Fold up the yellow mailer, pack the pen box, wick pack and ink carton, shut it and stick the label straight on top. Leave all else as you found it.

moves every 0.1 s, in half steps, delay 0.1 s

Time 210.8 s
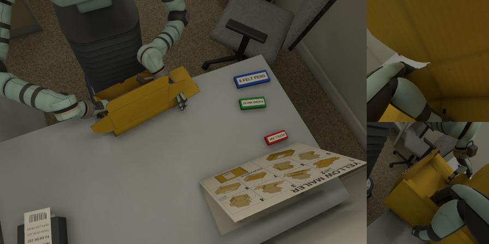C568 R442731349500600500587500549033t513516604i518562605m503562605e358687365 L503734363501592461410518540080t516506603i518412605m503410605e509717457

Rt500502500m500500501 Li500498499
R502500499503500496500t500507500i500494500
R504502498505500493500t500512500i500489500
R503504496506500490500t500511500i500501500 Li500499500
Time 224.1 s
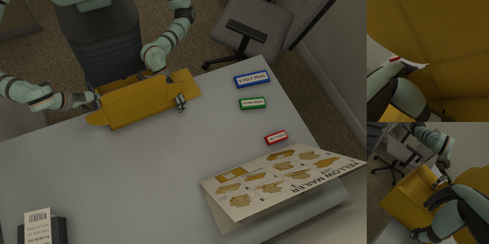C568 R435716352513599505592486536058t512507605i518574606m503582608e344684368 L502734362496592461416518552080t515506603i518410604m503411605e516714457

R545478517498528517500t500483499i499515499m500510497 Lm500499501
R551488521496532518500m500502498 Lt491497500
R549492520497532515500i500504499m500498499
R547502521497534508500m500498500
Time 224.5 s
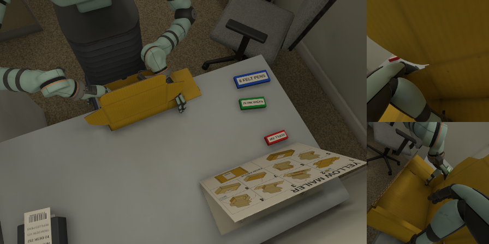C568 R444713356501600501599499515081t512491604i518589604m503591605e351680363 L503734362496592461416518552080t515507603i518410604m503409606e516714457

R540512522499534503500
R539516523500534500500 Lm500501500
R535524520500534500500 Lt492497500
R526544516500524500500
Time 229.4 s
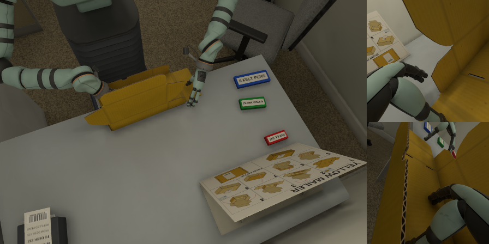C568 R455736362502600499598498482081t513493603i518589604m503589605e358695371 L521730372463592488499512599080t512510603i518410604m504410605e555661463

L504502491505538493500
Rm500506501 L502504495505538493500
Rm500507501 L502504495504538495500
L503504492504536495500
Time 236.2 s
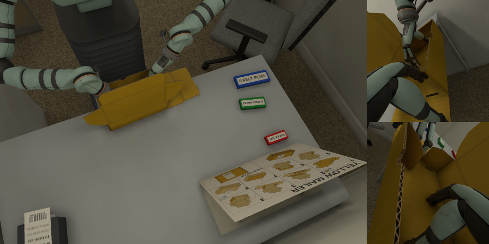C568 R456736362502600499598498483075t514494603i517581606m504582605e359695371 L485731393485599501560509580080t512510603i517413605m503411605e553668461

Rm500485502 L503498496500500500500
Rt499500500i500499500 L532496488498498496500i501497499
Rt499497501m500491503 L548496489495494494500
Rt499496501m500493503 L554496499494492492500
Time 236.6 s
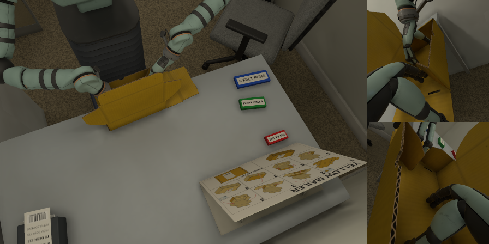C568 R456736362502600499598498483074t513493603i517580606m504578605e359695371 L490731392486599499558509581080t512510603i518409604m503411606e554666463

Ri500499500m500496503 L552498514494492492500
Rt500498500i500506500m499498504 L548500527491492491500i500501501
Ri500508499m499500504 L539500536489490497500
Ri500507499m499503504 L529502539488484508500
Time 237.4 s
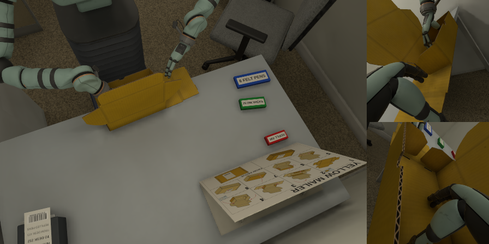C568 R455736362502600499598497483081t513489603i517587605m504581606e358695371 L504731406479596479537528589080t512510603i518410604m503411606e555662491

Rm499511501 L516502530489484517500
Rm499513500 L509502513496490509500
Rm499514500
Rm499515499
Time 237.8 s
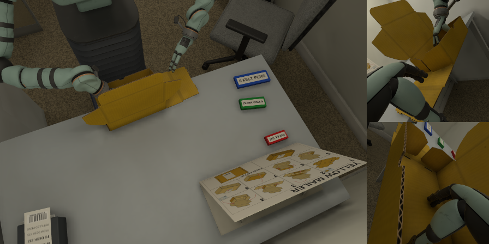C568 R455736362502600499598497482081t513489603i517587605m504582606e358695371 L506732410474592472527535590080t512510603i518410604m503411606e552665500

Rm499517499
Rm498518498
Rm498519498
Rm498520497 L505502497
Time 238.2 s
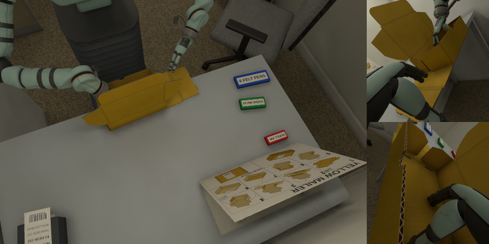C568 R455736362502600499598498482081t513489603i517587605m503591605e358695371 L506732410474593472527535590080t512510603i518410604m503411606e552665500

Rm499513498
Rm499507499 L503500496
Ri501503499m500499501
Rt500502501m500496502
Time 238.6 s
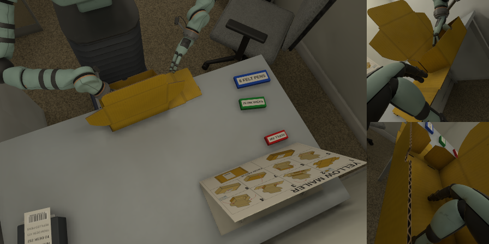C568 R455737362501600500598499482081t513488603i517588605m502603603e359695370 L507732410474593472527534590080t512510603i518410604m503411606e552665500

Rm501493502
Rm501491502
Ri501503499m501488503 Le495514512
Rm501487503 Le488526520
Rm501486504 Le483534524
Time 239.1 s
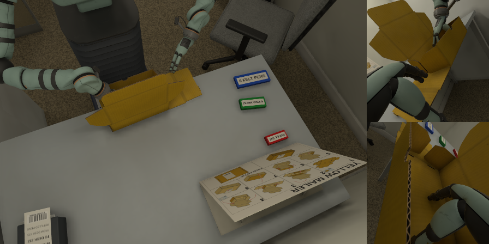C568 R455737362501600500598499482081t513488603i518588605m503602603e359695370 L507732410474593473527534590080t512510603i518410604m503411606e551667502

Rt500503501m501484504 Le477542530
Ri501504498m501482503 Le466558535
Rm501480503 Le451576541
Rt499504501i500504498m501479503 Le435592540
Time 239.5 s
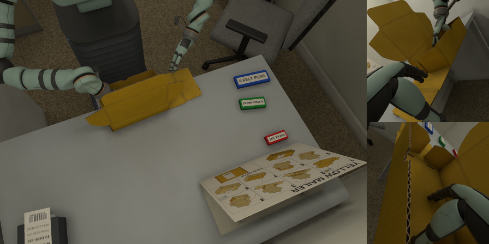C568 R455737362501600500598499482081t513488603i518588605m503599603e359695370 L507732410474593473527534590080t512510603i518410604m503411606e543680509

Rm501479503 Le421598534
Ri500506498m501478504 Le408600522
Rt499505502m501478504 Le398600507
Rt499506502i500506498m501478504 Le390596491
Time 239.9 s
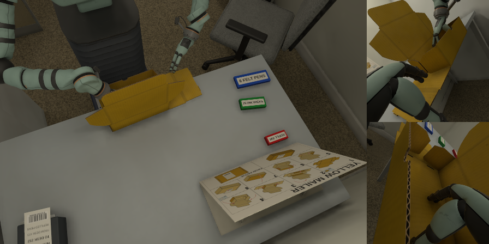C568 R456737362501600499598499482081t513488603i518589604m503594603e359695370 L507732410474592472527535590080t512510603i518410604m503411606e524701514

Ri500502499 Le386588475
Ri500498501m501479504 Le384578458
Rt499506501i500497501 Le386566444
Rm502479503 L497498499e411544449
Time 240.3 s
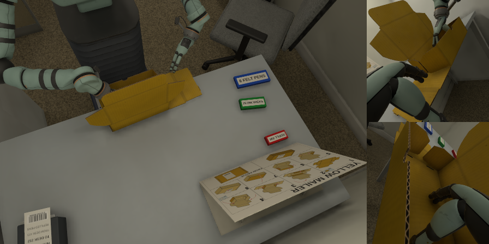C568 R456736362502600499598498482081t513489603i518592603m503592604e359695370 L507732410474592472527535590080t512510603i518410604m503411606e498719506

Rt500505501 Le459518472
Rm502478503
Rt500505501
Rt500506501m501477503
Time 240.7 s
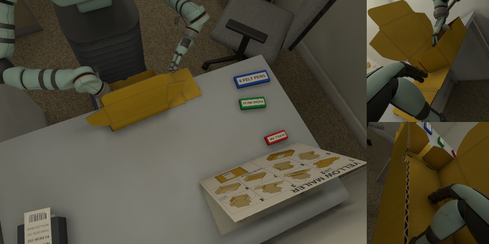C568 R456736361502600499598498482081t513490603i518589604m503591604e359695371 L507732410474592472527535590080t512510603i518410604m503411606e493721502

Rt500506501
Rt500506501
R493522499t500505501 L500498496 B499500500
R496522493m501476503 L503500492 B496500500
R498522487t500504501 L504498487 B493500500
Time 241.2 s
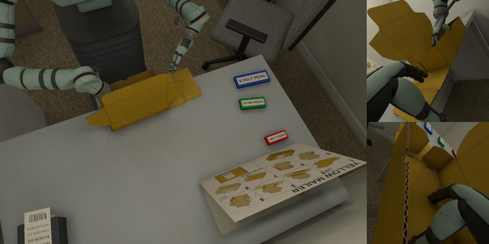C568 R456736361502600499598498482081t513493604i518590604m504591605e359695371 L507732410474592472527534590080t512510603i518410604m503411606e493721502

R499522485t500503501 L506496481 B490500500
R499522480 L507498478 B489500500
R499522480t500502500m501477503 L508498480 B488500500
R498524483t500501499 L506498481 B489500500
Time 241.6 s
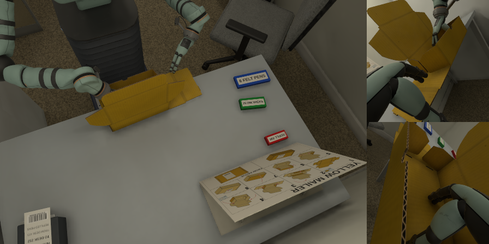C568 R456736361502600499598498482081t513493604i518590604m504590605e360694374 L507732410474592472527535590080t512510603i518410604m503411606e495721502

R496524488 L503496485 B492500500
R495524494m501476502 L503496492 B496500500
Rt502501500
Rm502475502
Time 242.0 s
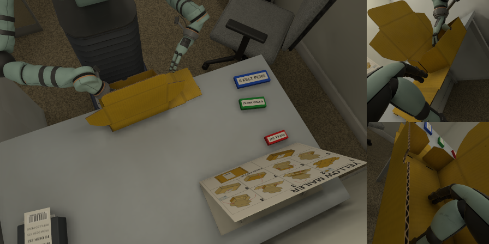C568 R456736362502600499598498482081t512493603i518590604m503591605e360693376 L507732410474592472527535590080t512510603i518410604m503411606e495721503

Rt503501501m502475502
hold
hold
hold
R497498499500500500500
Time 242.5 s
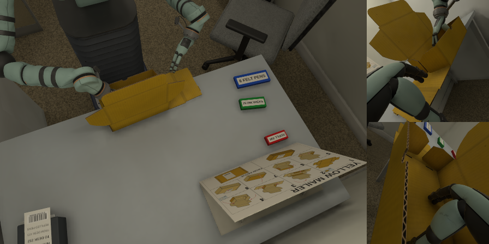C568 R456736361502600499598498482081t513493603i518590604m504590605e360693375 L507732410474592472527535590080t512510603i518410604m503411606e495721503

R496502500501500502500m501475501
R490516503505500509500t501499500m500486499
R485524506505500513500t499496500m500494500
Rm500497501
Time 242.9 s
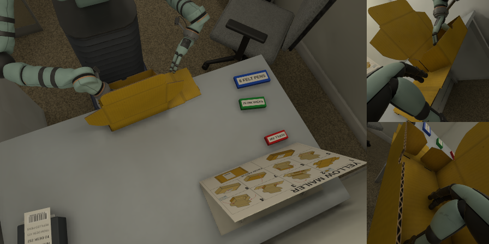C568 R456736361502600499598497482077t514493604i518590604m504576606e359693375 L507732410474593472527534590080t512510603i518410604m503411606e495721503

Rm500497502
Rm500498502
R492522502m500500503
Rt499499500m500502503
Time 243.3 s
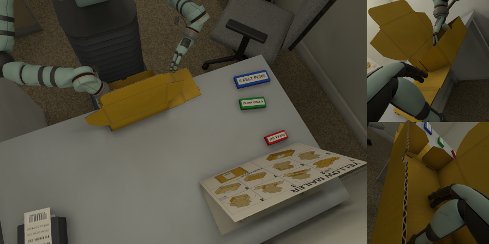C568 R455736361502600499598498482081t513490603i518590604m504579605e359693376 L507732410474593472527535590080t512510603i518410604m503411606e495721503

R494522501m501504503
Rm501505503
Rm500507502
Rm500508502
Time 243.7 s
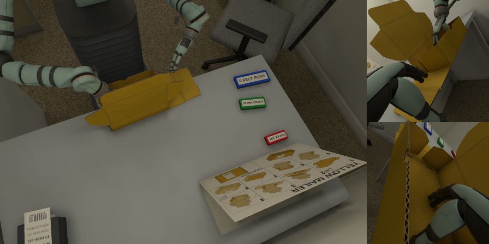C568 R455736362502600499598497482081t513489603i518590604m504581606e359693376 L506732410474593472527535590080t512510603i518410604m503411606e495721503

Rm500510501
Rm500511501
Rm500512501
Rm500514500
Rm500515500
Rm500516499
Rm499517499
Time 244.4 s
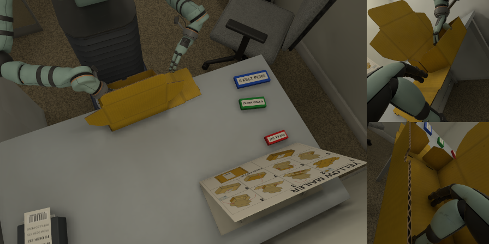C568 R454736362502600499598497482081t513489603i518590604m504583606e358693376 L506732410474593472527535590080t512510603i518410604m503411606e495721503

Rm499518498
Rm499518498
hold
Rm500505499
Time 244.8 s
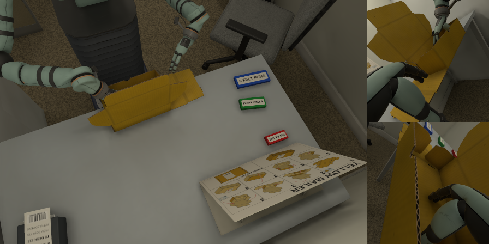C568 R454737362501600499598499482081t512488603i518589604m503601604e359693376 L507732410474593472527534590080t512510603i518410604m503411606e495722503

Rm500499501
Rt501502501m500495502
Ri500499500m500493502
Rm500490503
Rt501503501m500488503
Rm501486503 Le540482525
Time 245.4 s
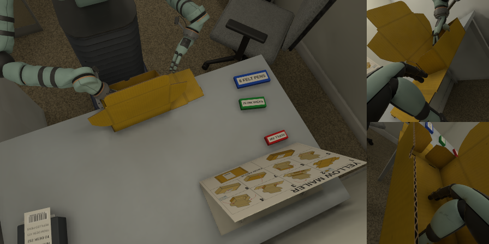C568 R455737362501600500598499482081t512488603i518589604m503602603e359693375 L507732410474593472527534590080t512510603i518410604m503411606e495721503

Rm501484503 Le585458546
Rt501504501i500499500m501483503 L500498500e603442548
Rt501505502i500498501m501481504 Le605432538
Ri500496502m501481504 Le601422527
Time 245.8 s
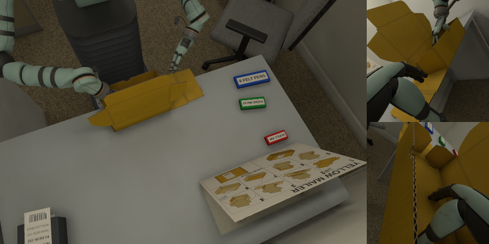C568 R455737362501600500598499482081t513487602i518588604m503598603e359693375 L507732410474593473527534590080t512510603i518410604m503411606e515710512

Rt501506502i500495502m501480504 Le598414515
Rt501506502i500495501m501479504 Le592410500
Rt501506502i500495501m501479504 Le584408488
Rt501507502m501479504 Le574408478
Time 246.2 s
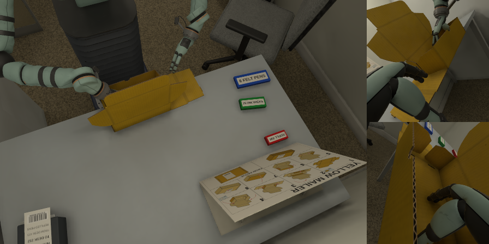C568 R455737361502600499598498482081t513488603i518586605m503594604e359693375 L507732410474593473527534590080t512510603i518410604m503411606e535690513

Ri500496501m501480503 Le562412468
Ri499496501m501480503 Le551418463
Ri499496501 Le539428462
Rt501506502i499495501 Le529442465
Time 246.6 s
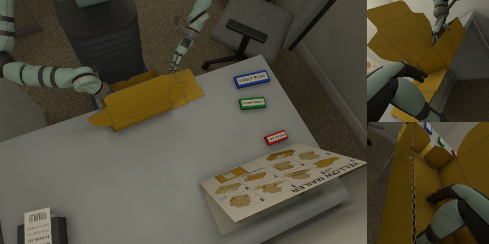C568 R455736361502600499598498482081t513490603i518584605m503591604e359693376 L507732410474593472527534590080t512510603i518410604m503411606e547673506

Rm502480503 Le520456469
Rm502480503 Le515466477
Le510476479
Rt500505501i500496501m502480503 Le507482483
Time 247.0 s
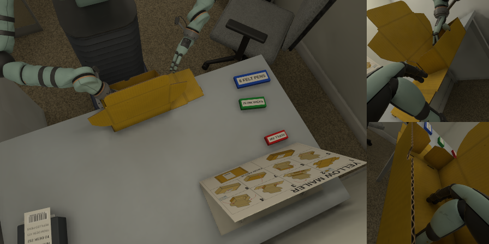C568 R455736361502600499598498482081t513490604i517583606m503591605e359693376 L507732410474593472527534590080t512510603i518410604m503411606e551665501

Ri500495501m502479503 L497498499498500501500
L500506509489494505500
L506514520481486512500
Rm501479502 L509518527476480515500
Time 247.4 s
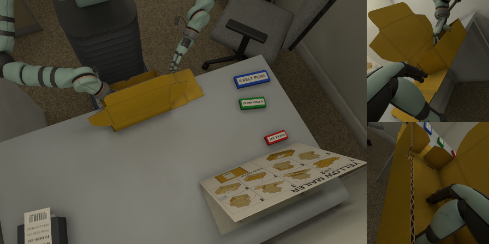C568 R455736361502600499598497482081t513491604i517581606m503591605e359693376 L507733411472590467523540589080t512510603i518410604m503411606e548670507

L509520527474478515500e441574582
Rm501478502 L509520527474480515500e436570573
Rt500504501 L509520527474480515500e435560562
Rm502478502 L507520526474480515500
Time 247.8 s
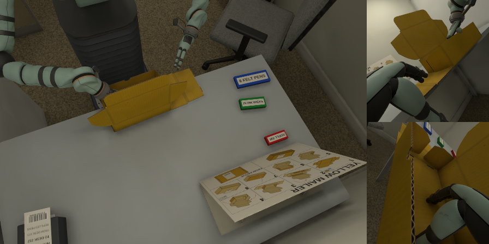C568 R455736361502600499598497482081t513491604i517581606m503591605e359693376 L509737417468578446504558581080t512510603i518410604m503411606e534684523

L506522524476480515500
L509534518482484509500
L509546509489492505500
Rm502478502 L507554501
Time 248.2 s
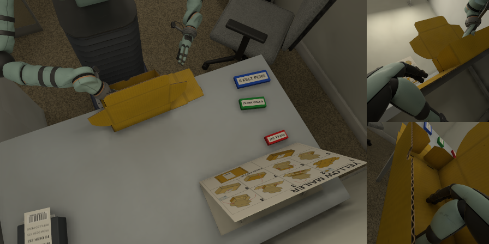C568 R455736361502600499598497482081t513491604i517581606m504589605e359693376 L512744421470565430489570570080t512510603i518410604m503411606e525693527

Rm501481502 L510556493
Rt500503500 L518536466
Rm501485502 L526510442502498499500
L519476450507494501500
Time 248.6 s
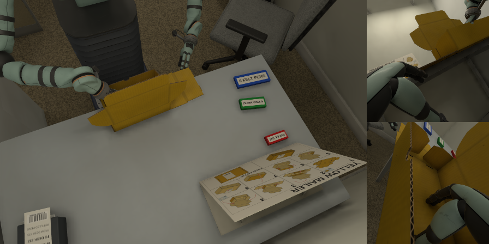C568 R455736361502600499598497482077t513493604i517579606m504585605e359693376 L515754416469564429488571569080t512510603i518410604m503411606e526699518

Rt500501499m501487502 L508446471510488502500
Ri500499500 L494428488513484503500
Rt500501500m500489503 L483418493514482502500m500499499
Rm500490503 L473418491514480502500
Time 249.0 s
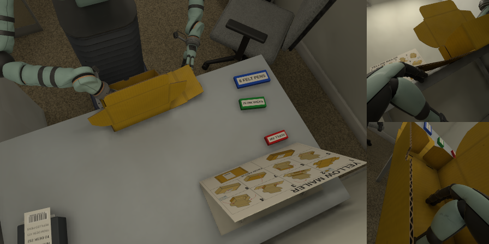C568 R455736361502600499598497482076t513494603i517579606m504585605e359693376 L516742411475569432480565573080t512510603i518411604m503411606e522698524

L464424487513480504500
Rt501500500m500491503 L452432482513480504500
Ri500502500m500492503 L445438476515480503500
Ri500508499 L438448471517480502500
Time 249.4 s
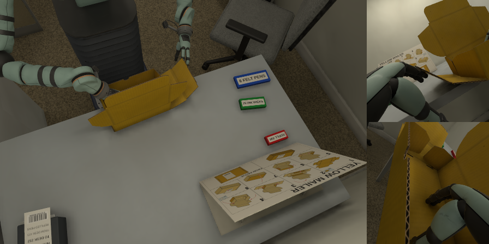C568 R455736362502600499598497482075t513494603i517579606m504586606e359693376 L508727408482575437466556576080t512510603i517412604m503410605e502710525

Ri500509498m500493503 L432458468515478503500
Ri500507498m500494502 L428468465513478504500e393550427
L427478463513478504500i502498499e414534429
Rm500495502 L446492469504476503500e427516454
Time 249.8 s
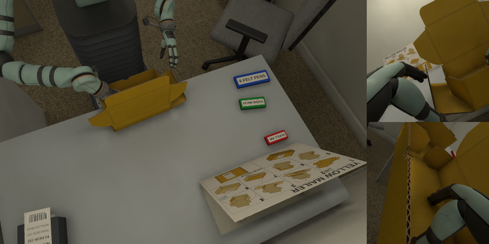C568 R455736362503600499598497482080t513494603i517588604m504587606e359693376 L494718401490581443451546574080t512510603i517411604m503410605e478722509

L469502475493474499500i502500500e439504482
Rm500496502 L485504474492480497500m501501501e467502483
Rm500496502 L492502468495488498500i500501501e499506471
Rm500497502 L502502461500496500500e525510460
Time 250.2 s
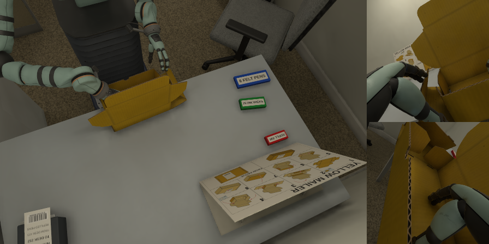C568 R455736362502600499598498482081t513495603i518589604m504587606e359693376 L488718395500579439439549563080t512510603i519410604m503410605e470723504

L509500460505500502500e538512451
Rm500497502 L504498460512500501500e536510443
Rm500498502 L498498461516500496500e527508434
L488498468523502493500e517506433
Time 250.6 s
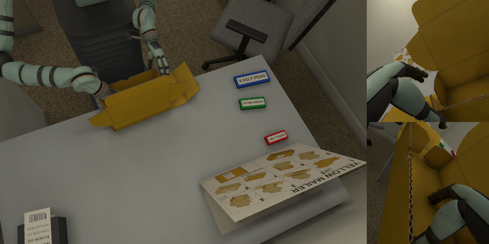C568 R455736362502600499598498482081t514495603i518589604m504587606e359693376 L488718387501583444439545565080t512510603i518411604m504411606e477725492

Rm499499502 L481500476529504490500e509502435
L484504481530504489500e504498437
Rm499500502 L490508485530502489500t502499501e502496443
L496510488528502493500e501496454
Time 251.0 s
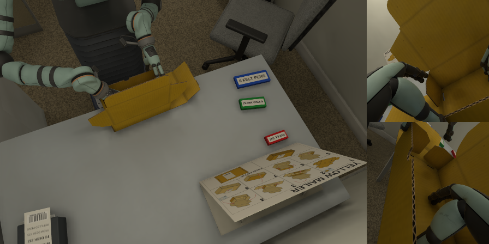C568 R455736362502600499598498482081t513495603i518589604m504588606e359693376 L485719383507592462443535575080t512512603i518411604m504411606e479725478

Rm499500501 L500512491521502498500t502498501e501496468
Rm499501501 L502514495514502502500e505498479
L503512496511504503500t502497501e511500487
L508508498510514502500e538498494
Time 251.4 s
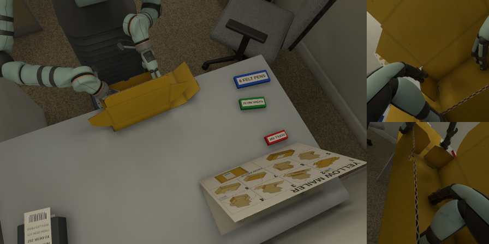C568 R455736362502600499598498482081t513495603i518589604m503588605e359693375 L484722382507597476445524580080t513512603i518411604m504411606e480724473

L514502502506526499500e568494501
Rm499501502 L518500504506534499500t500498501e584490506
Rm499502502 L518498504506536499500t499498501e575486506
L515496503506536499500e562486506
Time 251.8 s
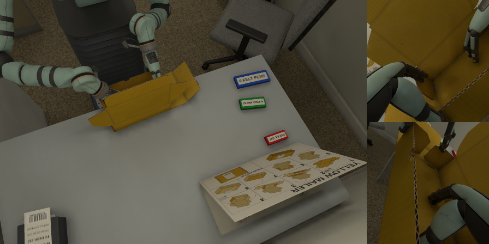C568 R455736362502600499598498482081t514495603i518589604m504588605e359693375 L487723383504598480463520591080t515511603i518411604m504411606e496722474

L515498503506534499500t498498501e555486506
Rm499503501 L514496502504534500500t497498501e554484504
L513496500504534500500
L513498500506536499500t498499500
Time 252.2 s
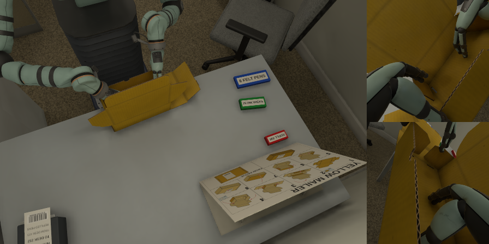C568 R454736362502600499598498482081t514495603i518589604m504589606e359693375 L489722384500599484488516598080t513509604i518411604m504411606e507719475

L513498500506536499500t500502500
Rm499503501 L512498501506534499500
Rm499504501 L512498501506534499500
L513498498505534497500
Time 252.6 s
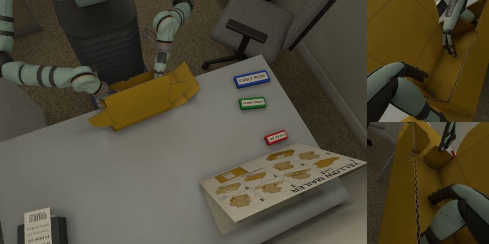C568 R454736362502600499598498482081t514495603i518589604m504589606e359693375 L491722385498599489514511598080t513510603i518411604m504411606e518714474

Rm499504500 L512498496505534497500
L512500496504534500500
Rm499505500 L511502495503534501500
L510502493502534499500
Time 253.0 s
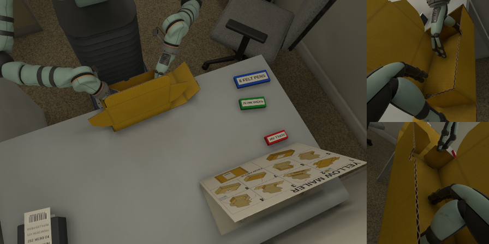C568 R454736362502600499598498482081t514494603i518589604m504589605e359693375 L493722385497600493540508591080t513511603i518411604m504411606e525708472

L510502493502534499500
L510502493502534499500e511486483
L510502493502534499500e508486480
Rm498506501 L510502493502534499500e511484478
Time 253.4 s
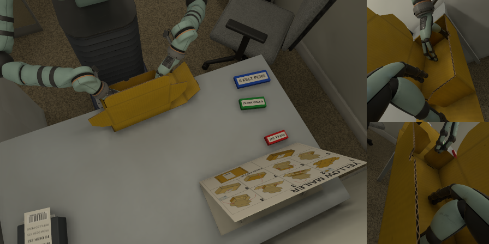C568 R454736362502600499598498482081t514494603i518589604m504589605e359693375 L495723384496600495563507578080t513511603i518411604m504411606e528704468

L510500493502532499500e510482477
L507500496502522499500
hold
Rm498507501
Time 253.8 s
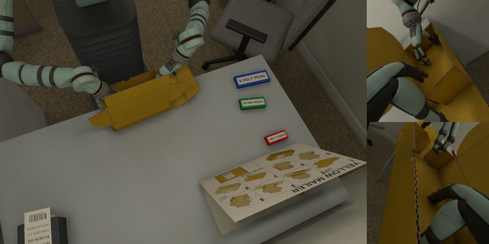C568 R454736362502600499598498482081t514494603i518589604m504589605e359693376 L497723383496600496577505564080t513511603i518411604m504411606e530702465

hold
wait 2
Rm498507500
L500500500
Rm498508500
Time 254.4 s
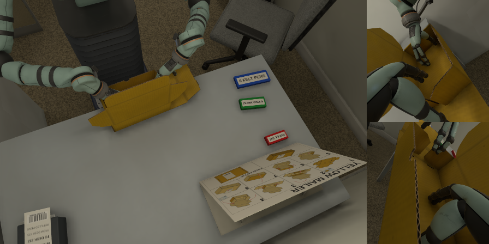C568 R454736362502600499598498482081t514495603i518589604m503589606e358693376 L497723383496600496576505564080t513511603i518411604m504411606e530702465

hold
Rm498508499
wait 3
Rm498508500
hold
hold
Rm498509500
hold
hold
Rm498509499
hold
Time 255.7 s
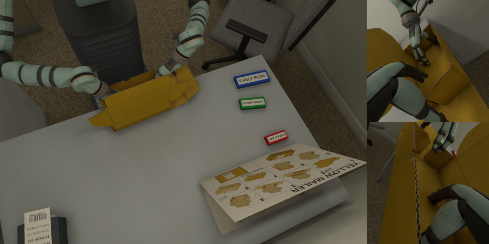C568 R454736362502600499598498482081t514495603i518589604m503589605e359693376 L497723383496600496576505564080t513511603i518411604m504411606e530702465

hold
hold
hold
Rm500500501
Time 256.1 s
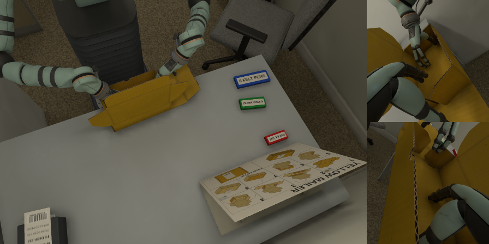C568 R455736362500600500598500482081t514493603i518589604m502598604e359693375 L497723383496600496576505564080t513511603i518411604m504411606e530702465

Rm500497502
Rt499501500m501495502
Rm501493503 L500500500
Rm501491503
Rm501489503
Rt499501500i501501500m501488503
Rm502486503
Rm502485504
Rm502483504
Rm502482504
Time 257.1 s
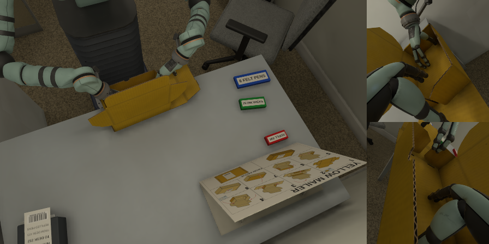C568 R455736361501600500598499482081t514492602i518589604m503597604e359693375 L497723383496600496576505564080t513511603i518411604m504411606e530702465

Rm502481504
Rt498502500m502479504
Ri499500500m502478503
Rm502476503
Rm502475503
Rm502476503
Rm502477503
Rt498502500
